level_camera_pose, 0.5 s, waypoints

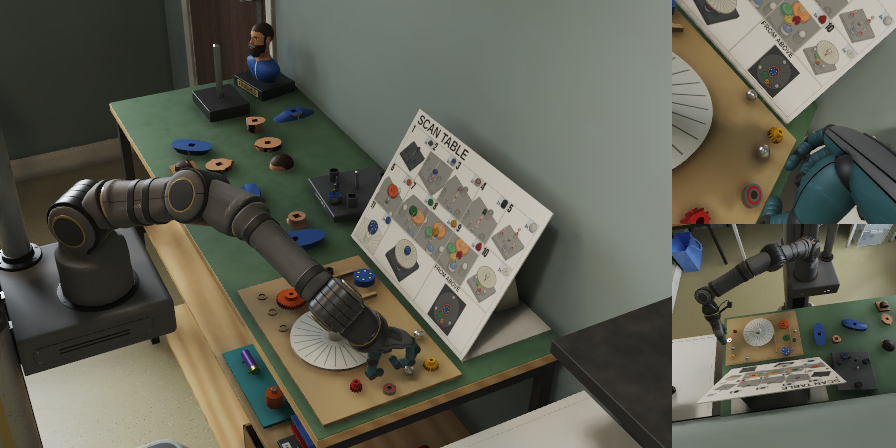R 91 987 1032, 0 100 0, 90 0 45, 19, tips 14 18 90, 14 61 91, 5 37 63. Base. Camera 1037, 0 56 83, 100 0 0
R523747508500600500590500545019t500500500i500500500m500500500 B500500500

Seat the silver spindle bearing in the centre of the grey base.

R522758508500600500590500545019i500499500m500500499 B501501500
